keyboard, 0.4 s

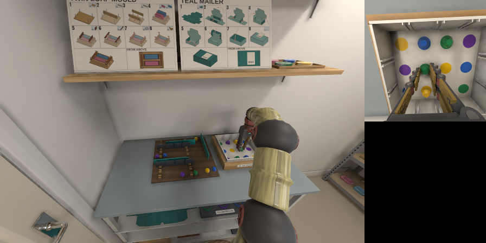R 423 660 646, -1 100 0, -99 -1 -11, 26. Base. Camera 707, 0 56 83, 100 0 0

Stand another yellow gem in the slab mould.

> a1 r8 z15
